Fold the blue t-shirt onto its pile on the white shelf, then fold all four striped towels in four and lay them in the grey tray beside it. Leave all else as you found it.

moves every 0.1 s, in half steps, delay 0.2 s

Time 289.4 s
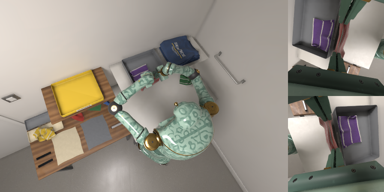C567 R540767407470593522456466583003e616755409 L518768396499593538544534417003e467735327

hold
hold
hold
hold
hold
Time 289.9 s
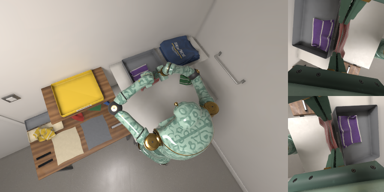C567 R540768407470593522456466583003e616756409 L518768396499593538544534417003e467735327

hold
hold
hold
hold
hold
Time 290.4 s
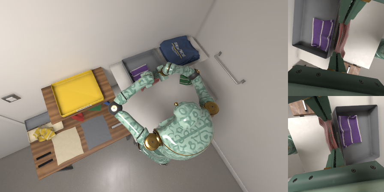C567 R540768407470593522456466583003e616756409 L518768396499593538544534417003e467735327

hold
hold
hold
hold
hold
hold
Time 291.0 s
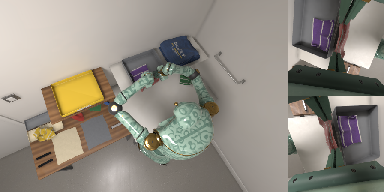C567 R540768407470593522456466583003e616756409 L518768396499593538544534417003e467735327

R496500514 L495498512
R490500527 L489500525
R489502532 L486502531
R489504532e497496499 L486502531
R489504529502502499500 L487502529
R488502528 L486502527501502502500
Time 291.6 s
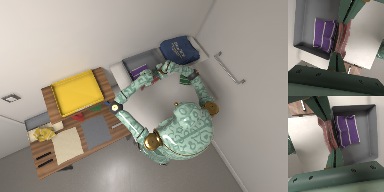C567 R539768412470593522456466583003e615757409 L516768400499593537544534417003e469736328

R488504528 L486504527
R488506528 L486506527
R488506528 L486506527
R488508528 L486508527
R487512526503500501500 L487512526
